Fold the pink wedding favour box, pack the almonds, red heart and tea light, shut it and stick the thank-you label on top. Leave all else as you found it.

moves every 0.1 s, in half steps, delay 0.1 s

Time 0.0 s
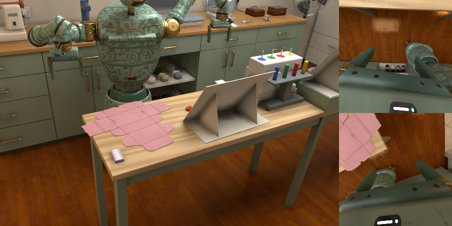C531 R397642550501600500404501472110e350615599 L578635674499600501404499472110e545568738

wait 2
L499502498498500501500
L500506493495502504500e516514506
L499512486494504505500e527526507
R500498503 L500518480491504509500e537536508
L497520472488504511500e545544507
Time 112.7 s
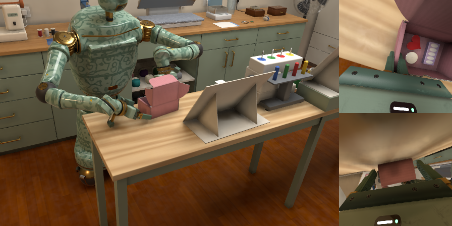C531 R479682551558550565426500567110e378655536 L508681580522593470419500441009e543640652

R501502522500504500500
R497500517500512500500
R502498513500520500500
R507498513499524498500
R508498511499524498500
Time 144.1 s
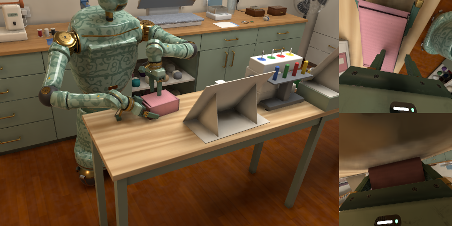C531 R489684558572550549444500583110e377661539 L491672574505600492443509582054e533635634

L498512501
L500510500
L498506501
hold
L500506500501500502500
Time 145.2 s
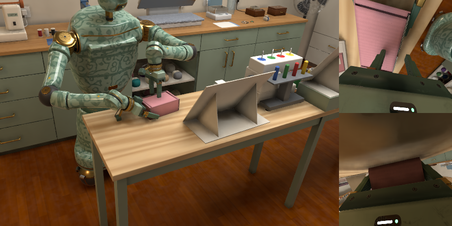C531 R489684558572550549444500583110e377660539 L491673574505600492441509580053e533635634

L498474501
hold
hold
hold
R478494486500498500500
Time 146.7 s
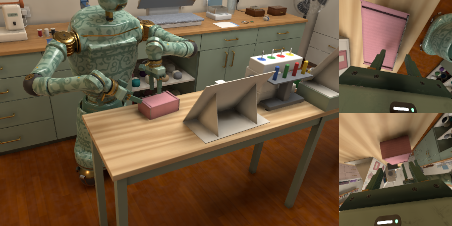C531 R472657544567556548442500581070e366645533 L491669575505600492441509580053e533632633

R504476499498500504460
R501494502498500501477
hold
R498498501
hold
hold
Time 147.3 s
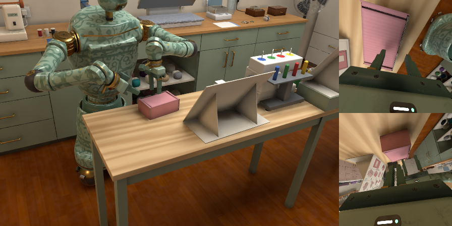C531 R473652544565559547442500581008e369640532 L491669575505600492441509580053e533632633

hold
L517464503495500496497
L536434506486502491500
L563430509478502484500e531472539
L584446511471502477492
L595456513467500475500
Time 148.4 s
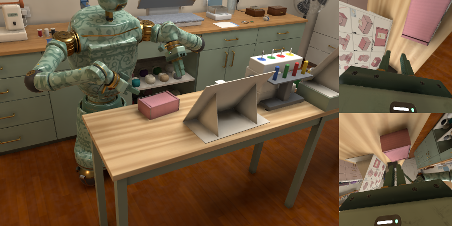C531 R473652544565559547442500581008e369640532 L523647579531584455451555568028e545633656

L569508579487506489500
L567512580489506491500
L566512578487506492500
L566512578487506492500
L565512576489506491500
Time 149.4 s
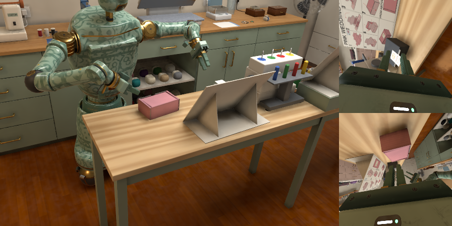C531 R473652544565559547442500581008e369640532 L558652616538564433468577555028e535614727

L556508568489504495500e434402545
L559522561489504495500
L544548520
L526562484497500500500
L510546480
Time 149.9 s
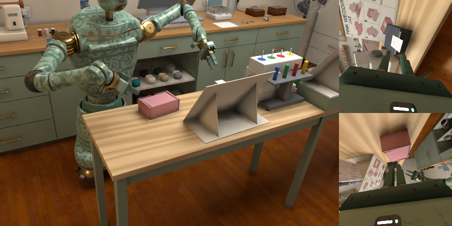C531 R473652544565559547442500581008e369640532 L570660627538557427474582551028e530607732

L501516492
hold
hold
L500500500
hold
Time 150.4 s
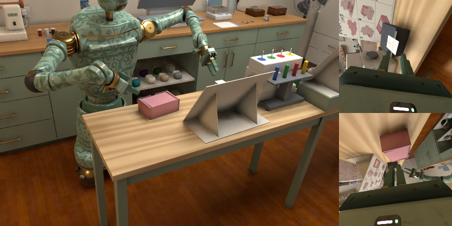C531 R473652544565559547442500581008e369640532 L571664625538557427473582551028e531610731

L500504497
L505520486
L511530477
L515526472
L517514468
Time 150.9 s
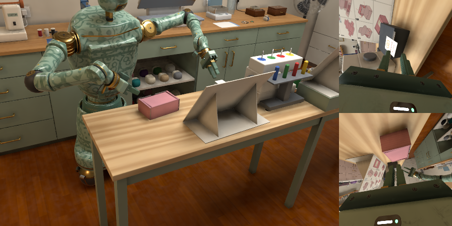C531 R473652544565559547442500581008e369640532 L572667622538557427473582551028e533614730

L518504467
L515500472
L507498483
L504498492
hold
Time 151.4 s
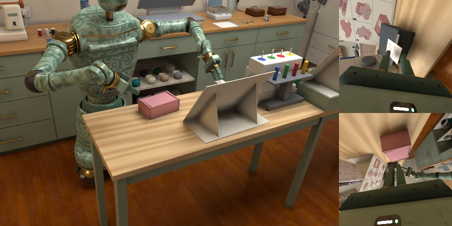C531 R473652544565559547442500581008e369640532 L576670615538557427473582551028e538625724

hold
L498498501500500500472
hold
hold
hold
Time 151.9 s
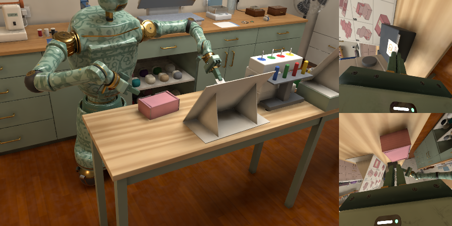C531 R473652544565559547442500581008e369640532 L577669614538557427473582551000e538626724

hold
hold
hold
L498488504500500500500
L496470508
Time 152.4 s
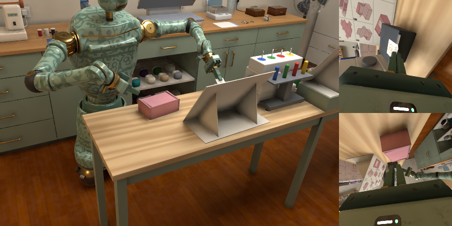C531 R473653544565559547442500581008e369640532 L577669614538557427473582550000e538625724

L492450516
L488440521
L480446534
L472458547e459430539
L458470540501498502500
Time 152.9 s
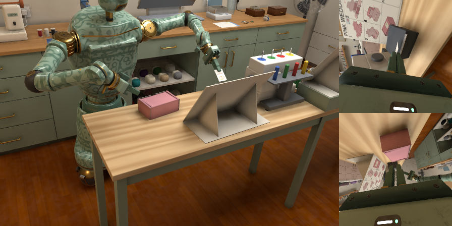C531 R473652544565559547442500581008e369640532 L573656622538557427473582551000e532612731

L444484518505498504500
L436492477510496507500
L435492444511496509500
L434490429511494509500e574644415
L434488429513494508500e572658374
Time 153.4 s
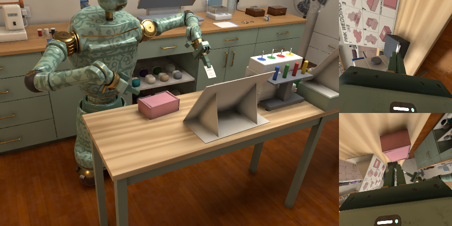C531 R473652544565559547442500581008e369640532 L558653617537564433467577555000e534615729

L433484425513494508500e559624342
L430484417513494508500e544572325
L428484417515494507500
L428484417515494507500
L428482417515492507500
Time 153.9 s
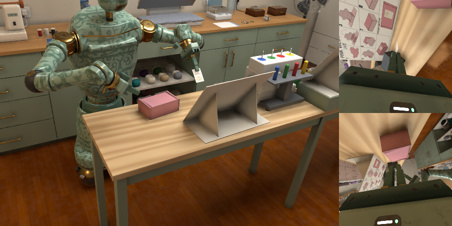C531 R473653544565559547442500581008e369640532 L538649593535575444458566562000e549641682

L426482418514492509500
L422486423514494509500
L414492432511496509500
R508506504 L405494440511498509500
R526522506 L401496445511500509500e454460405
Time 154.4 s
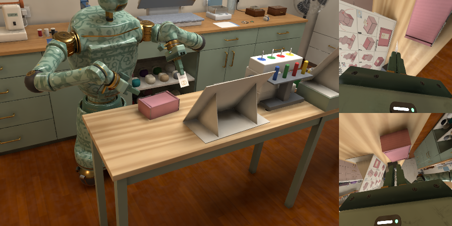C531 R474653544565559547442500581008e370641532 L516646574532584456450554568000e543627649

R539536506 L401498448511502509500e447468410
R545540507 L398500448510502510500e441470414
R536534509 L413512452510500510500e446484428
R518516504 L444536459507500507500e458518449
R504504502 L475546472
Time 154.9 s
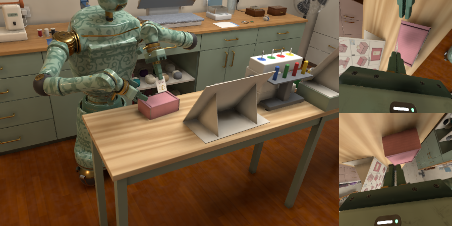C531 R483661545565559548441500581008e377645532 L494650561526590465447543573000e530622629

L492530486
L498510497
hold
hold
hold
L500520500
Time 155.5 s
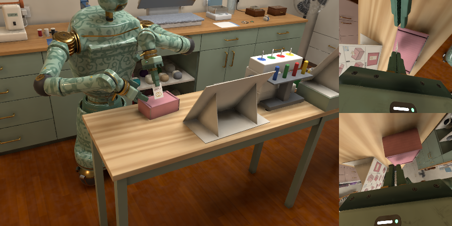C531 R483661545565559547442500581008e377644532 L493654559525590465447543573000e528626627

L498540501
L493548510
R505500504 L487544519500498500500
R525502521 L485544523
R550504538 L485542521
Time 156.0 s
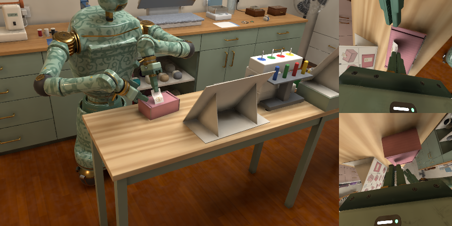C531 R483661545565559547442500581008e378645532 L491663561525590465447543573000e529632628

R563506546500498500500 L492526513e499524506
R559508544 L496508505
R535516529
R511526512 L498500501
R500530503
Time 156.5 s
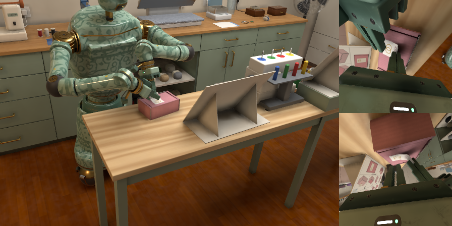C531 R496665555565559548441499581008e390647534 L490668563525590465446543573000e529636629

R498528501
R498516501
R498508501
hold
hold
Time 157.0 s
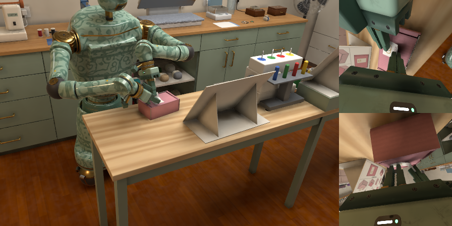C531 R496668555566558548441500581007e389649535 L490669563525590465447543573000e529636629

L498498501501500502514
hold
L500498500
hold
L494496509
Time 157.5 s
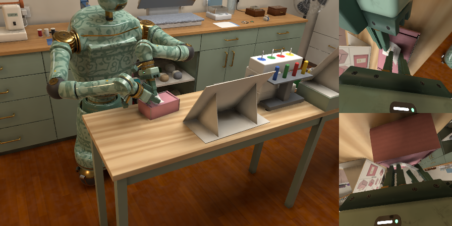C531 R496668555566558548441500581007e389649535 L489669563525591466446542573014e529636629

L482490526
L498488538495500506500
L541490540484500519500
L573496536480500527500e560572604
L577502531480500527500
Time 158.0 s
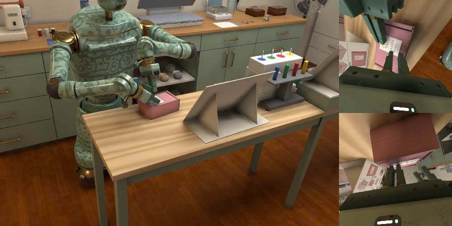C531 R496668555566558548441500581007e389649535 L493666571517590459442543570014e537641642

L557514518487500519500
L531530502494500509500
R495508504497500500500 L513532493
R491508511494500499500
R486508518493500497500
